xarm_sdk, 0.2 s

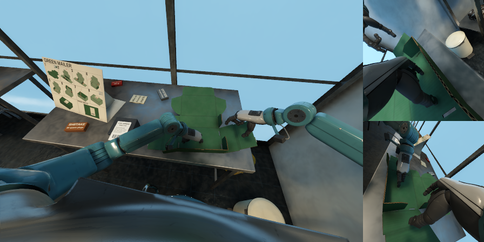R 454 -170 134, 1 13 -99, 49 86 12, 49, tips 17 3 125, 15 91 125, 6 44 75. L 413 14 17, 18 3 -98, -17 98 0, 49, tips 15 -3 125, 15 -90 126, 6 -44 74. Base. Head 11 53. Camera 109 14 596, 59 11 -80, 19 -98 0
right.set_servo_cartesian([453.9, -170.0, 134.5, 173.1, -3.3, 150.7])
right.set_gripper_position(436)
right.move_thumb(17.1, 3.1, 124.6)
right.move_index(15.0, 90.9, 125.2)
right.move_middle(6.4, 43.8, 74.7)
left.set_servo_cartesian([412.5, 14.0, 17.2, -179.8, 10.6, -169.9])
left.set_gripper_position(435)
left.move_thumb(15.2, -2.8, 124.5)
left.move_index(14.6, -90.2, 125.9)
left.move_middle(6.1, -43.6, 74.4)
base.move(0.0, 0.0, 0.0)
head.move(10.9, 53.1)

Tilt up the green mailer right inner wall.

right.set_servo_cartesian([476.0, -126.2, 121.4, 176.1, 0.4, 167.2])
right.set_gripper_position(439)
right.move_thumb(15.5, 2.5, 124.6)
right.move_index(15.8, 90.7, 125.6)
right.move_middle(6.5, 43.9, 74.7)
left.set_servo_cartesian([410.6, 15.2, 5.8, -179.9, 9.9, -169.6])
left.set_gripper_position(306)
left.move_thumb(22.1, -11.4, 124.4)
left.move_index(16.5, -88.1, 125.6)
left.move_middle(6.1, -43.6, 74.5)
